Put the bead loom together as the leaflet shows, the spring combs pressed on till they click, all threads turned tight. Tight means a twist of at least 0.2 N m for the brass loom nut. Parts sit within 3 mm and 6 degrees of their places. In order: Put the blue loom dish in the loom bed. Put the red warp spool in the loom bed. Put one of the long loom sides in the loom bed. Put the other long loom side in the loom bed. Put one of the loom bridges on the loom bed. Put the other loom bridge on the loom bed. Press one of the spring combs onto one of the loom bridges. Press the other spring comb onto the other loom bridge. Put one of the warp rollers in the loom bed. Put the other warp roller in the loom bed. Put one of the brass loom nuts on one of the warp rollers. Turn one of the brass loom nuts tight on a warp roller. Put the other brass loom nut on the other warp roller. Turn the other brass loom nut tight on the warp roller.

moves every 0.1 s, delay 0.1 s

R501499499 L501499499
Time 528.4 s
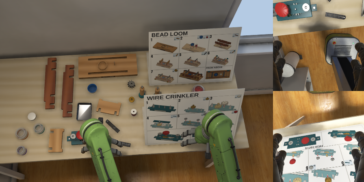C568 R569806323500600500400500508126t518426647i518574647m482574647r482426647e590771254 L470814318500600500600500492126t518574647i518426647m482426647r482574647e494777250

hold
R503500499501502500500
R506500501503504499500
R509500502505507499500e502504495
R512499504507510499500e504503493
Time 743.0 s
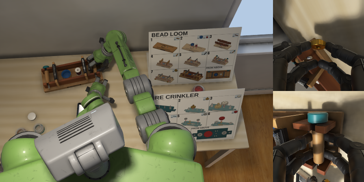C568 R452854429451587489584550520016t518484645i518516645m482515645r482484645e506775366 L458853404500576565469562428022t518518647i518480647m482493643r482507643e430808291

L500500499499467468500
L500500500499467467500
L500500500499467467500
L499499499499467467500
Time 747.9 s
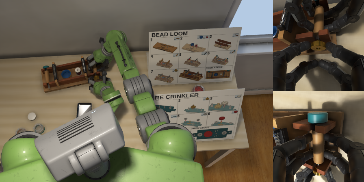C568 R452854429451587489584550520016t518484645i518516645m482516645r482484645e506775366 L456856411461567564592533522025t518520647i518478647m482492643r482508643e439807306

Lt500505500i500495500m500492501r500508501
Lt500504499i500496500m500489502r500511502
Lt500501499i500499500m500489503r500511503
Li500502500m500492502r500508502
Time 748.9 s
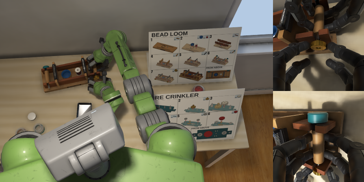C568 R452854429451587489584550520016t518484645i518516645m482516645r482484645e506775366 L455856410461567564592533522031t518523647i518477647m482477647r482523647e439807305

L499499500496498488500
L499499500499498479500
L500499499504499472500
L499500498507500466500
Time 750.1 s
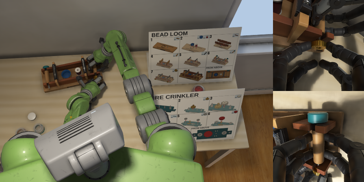C568 R452854429452587489584550520016t518484645i518516646m482516645r482484645e506775366 L457856411520567572586452520021t519518646i518481646m482494641r482506642e430809290

L501500499491500538500m500510496r500490496
L501500500489499548500
L500500500487499552500t500484494i500523491m500509496r500491496
L500499500487499551500t500486495i500521492m500506497r500493497
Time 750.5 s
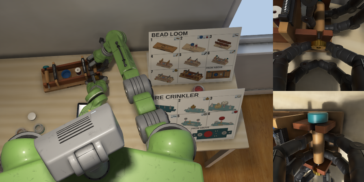C568 R452854429452587489584550520016t518485645i518516646m482516645r482484645e506775367 L456857410476575562597513523021t519518646i518481646m482494642r482506642e436806303

L500499500489500546500t500490496i500515495m500504498r500495498
L501499499492500535500t500496499i500505499m500502500r500498500
L500499499495500522500t500501500i500499500m500500499r500501500
L500499499498499505500t500501500m500499500
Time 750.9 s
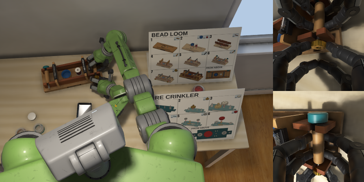C568 R452854429451587489584550520016t518484645i518516646m482515645r482484645e506775366 L455856410441560554578560518024t519519647i518480647m482493643r482507643e447804315

L499499499502499490500t500501499i500499499m500499499r500502499
L499500499506500474500t500502500i500498500m500498500r500502500
L499501499509500462500t500503500i500497500m500497500r500503500
L499500499511500452500m500496501r500504501
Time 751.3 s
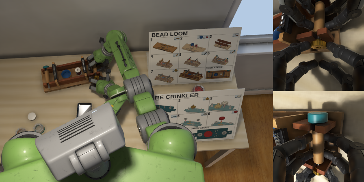C568 R452854429451587489584550520016t518484645i518516646m482516645r482484645e506775366 L455857410461572558592533522028t519522646i518478647m482491642r482509643e440805308

L499500500513500448500t500497500i500503500m500492504r500507504
L500499500513501450500t500495500i500505500
L500499499512500455500t500495500i500505500
L500498499509500466500t500498499i500504498m500502500r500498499
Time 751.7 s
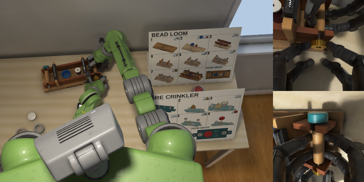C568 R452854429452587489584550520016t518485645i518516646m482516645r482484645e506775366 L457856410512571569591463522025t519520647i518479647m482484646r482516646e430807292

L499498500506500478500t500492497i500513495m500512496r500488496
L500500500502500495500t500486494i500521491m500519492r500480491
L501500500498500510500t500485494i500522491m500518492r500482492
L502500499494500526500t500484494i500523491m500513494r500487494
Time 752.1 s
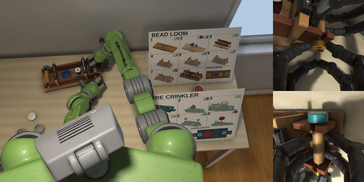C568 R452854429452587489584550520016t518485645i518516646m482516645r482484645e506775366 L457856411520567572586452520021t519518646i518481646m482494642r482505642e430808290

L501500499491500538500i500522492m500512495r500488495
L500500500489500548500t500486495m500511495r500489495
L500500500487500552500t500487495i500521492m500510495r500490495
L500499500487499551500t499488496i500518494m500508497r500492497
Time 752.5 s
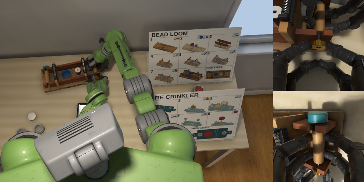C568 R452854429452587489584550520016t518485645i518516646m482516645r482484645e506775367 L456857410476575562597513522021t519518646i518481646m482494643r482505643e436805303

L501499500489499546500t500492497i500513496m500505498r500495498
L501499500492500536500t500497499i500504499m500502499r500498499
L500499499495500522500t501500500i500500499m500500499r500500499
L499499499498500505500t500501500i500499500m500499500r500501500
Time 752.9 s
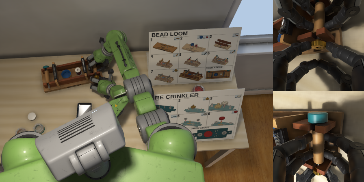C568 R452854429451587489584550520016t518484645i518516646m482515645r482484645e506775366 L455856410440560554577561519024t519519646i518480647m482493643r482506643e447803315

L499499499502500489500t500502500i500499500m500498500r500502500
L499500499506500474500t500502500i500498500m500498500r500502500
L499501499509500462500t500504500i500497500m500497500r500503500
L499501499511500453500t500502500m500495501r500505501
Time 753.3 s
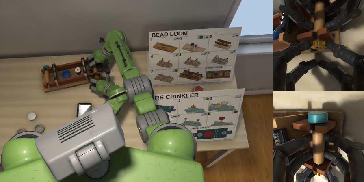C568 R452854429451587489584550520016t518485645i518516646m482516645r482484645e506775366 L455857410461572558592533522029t519522647i518478647m482491643r482509643e440805308

L499499500512500448500t499497500i500504500m500493503r500508503
L500498500513500449500t499495500i500505500
L500498499512500455500t500495500i500505500
L500499499510500466500t500498499i500505498m500502499r500498499
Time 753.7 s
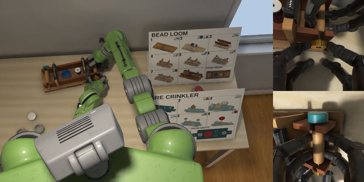C568 R452854429452587489584550520016t518485645i518516646m482516645r482484645e506775366 L457856410512571569590463522025t518520647i518479647m482484646r482516646e430806292

L499499500506500478500t500492497i500514495m500511496r500488496
L500500500502500495500t500486494i500521491m500519492r500480492
L501500500498500510500t500485494i500522491m500518492r500481492
L502500500494500526500t500483494i500523491m500513494
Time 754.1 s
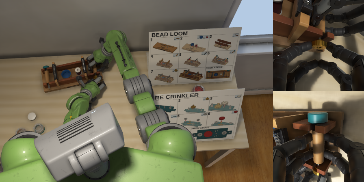C568 R452854429452587489584550520016t518485645i518516646m482516645r482484645e506775366 L457856411520566572585452520021t518519646i518482646m482494642r482505642e430807290

L501500500491500538500t500484494i500522491
L501500500488500548500t500485495m500512495r500489495
L500500500487500553500t500487495i500521492m500510496r500490496
L500499500488500551500t500488496i500519493m500508497r500492497
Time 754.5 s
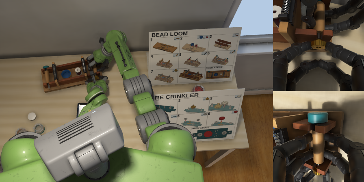C568 R452854429452587489584550520016t518485645i518516646m482516645r482484645e506775367 L456857410476575562597513522021t519518646i518481646m482494643r482506643e436805303

L501499500489499546500t500491497i500514496m500506498r500494498
L501499500491499535500t500497499i500505499m500502499r500498499
L500498499494500524500t500501500i500500499m500500499r500500499
L499499499497500512500i500499500m500499500r500501500
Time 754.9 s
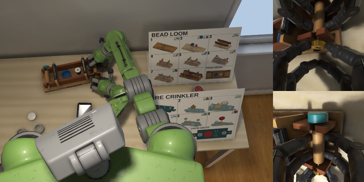C568 R452854429451587489584550520016t518485645i518516646m482515645r482484645e506775366 L455856410440560553577561518024t519519646i518480647m482493643r482507644e448802316

Lt500501500i500499500m500499500r500502500
Lt500502500i500498500m500498500r500502500
Lt500504500i500496500m500496500r500504500e501506501
Li500497500r500503500
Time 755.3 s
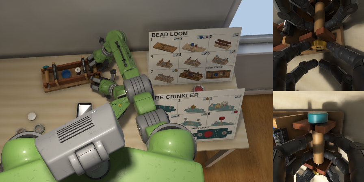C568 R452854429451587489584550520016t518485645i518516646m482516645r482484645e506775366 L455856410438558553575564518029t519522647i518478647m482491643r482509643e449803317

L500499500t500501500i500500499m500492501r500508501
Lt500499500i500501500m500491502r500510502
L500500499500500499500m500491502r500509502
L500500499501500494500m500494502r500506502
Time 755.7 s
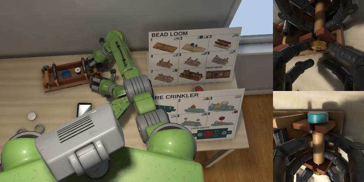C568 R452854429451587489584550520016t518485645i518516646m482516645r482484645e506775366 L455856410438558553575563518030t519523647i518477647m482482645r482519645e448803316

L499500499503500486500m500496501r500504501
L498500500507500473500
L499501499509500462500
L499500499511500453500
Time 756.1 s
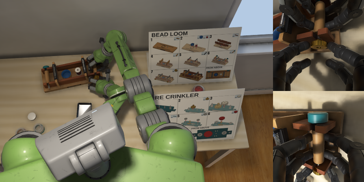C568 R452854429451587489584550520016t518485645i518516646m482516645r482484645e506775366 L455857410461572558592533522030t519523647i518477647m482478646r482522646e440805308

L500500499513500449500t500497500i500503500m500502501r500498501
L500499499513500450500t500495500i500505500m500504501r500496501
L500499499512500455500t500495500i500506500m500504500r500495500
L499498500509500466500t500498499i500504498m500504498r500496498
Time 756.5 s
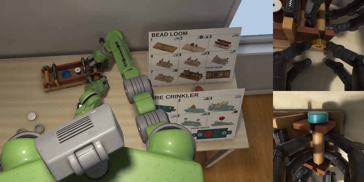C568 R452854429452587489584550520016t518485645i518516646m482516645r482484645e506775367 L457856410512571570591464522024t519520647i518480647m482481647r482519647e430806292

L499499500506500478500t500492497i500513495m500511496r500489496
L500500500502500495500t500486494i500520491m500518492r500482492
L501500500498500510500t500489496i500515495m500511496r500489496
L501500500494501526500t500491496i500511496m500502499r500498499
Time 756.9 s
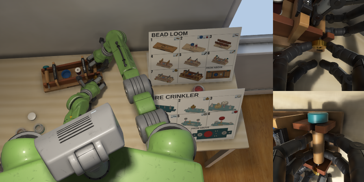C568 R452854429452587489584550520016t518485645i518516646m482516645r482484645e506775366 L456856411520567572586453520021t518519646i518482646m482494641r482506642e430807290

L501501499491501539500t500493498i500510497m500497502r500503502
L501501500488500548500t500492497i500512495m500500501r500500501
L500500500487499552500t500490497i500515495m500503499r500497499
L500499500488499551500t500488495i500517493m500506497r500494497
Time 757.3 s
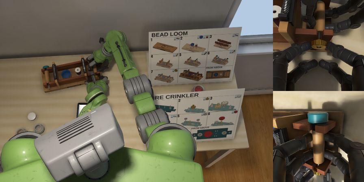C568 R452854429452587489584550520016t518485645i518516646m482516645r482484645e506775367 L455857410475575561597513522022t519519646i518482646m482493643r482507643e436805303

L501499500489500546500t500490497i500514495m500504498r500496498
L501498500492500535500t500497499i500505499m500501500r500499500
L500498499495500522500t500501500i500499500m500498501r500502501
L500499499499499505500t500502500i500499500m500497501r500503501
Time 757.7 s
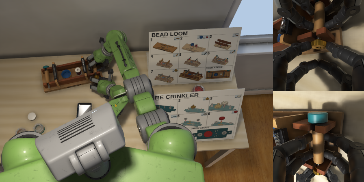C568 R452854429451587489584550520016t518485645i518516646m482516645r482484645e506775366 L455856410440560554577561518024t519520646i518481646m482493643r482507643e447803315

L500500499502499490500t500502500i500498500m500497501r500503501
L499500499506500474500t500502500i500498500m500497500r500503500
L498500499509501462500m500497500r500503500
L498500499511500453500t500499500m500497500r500503500
